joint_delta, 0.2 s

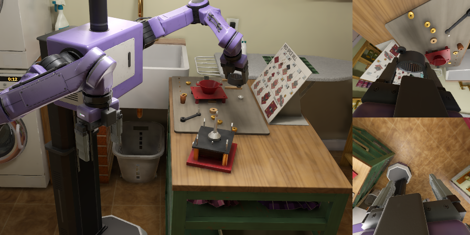R joints 148 97 60 122 -12 -157 109, 352 -413 309, 0 0 -100, -21 -98 0, 94. L joints 122 63 62 118 -48 -135 4, 452 355 246, 4 50 -86, -100 9 0, 68. Torso joints 825. Base. Camera 873 -1079 851, -38 79 -48, 89 45 4

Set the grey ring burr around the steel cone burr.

R500501502500502498501500 L479387533511519538519490 B500500500
